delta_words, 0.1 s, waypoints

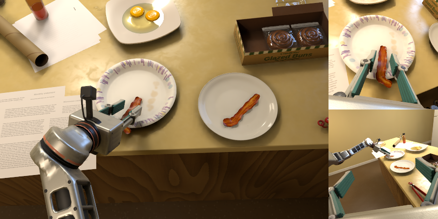R 496 444 193, -96 11 26, 26 0 96, 144. L -130 678 391, 32 64 70, 91 -1 -41, 37. Camera 716, -5 87 49, 100 6 0

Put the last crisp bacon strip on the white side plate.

R right 0 open 1 L right 2 down 14 away 4 cw 1
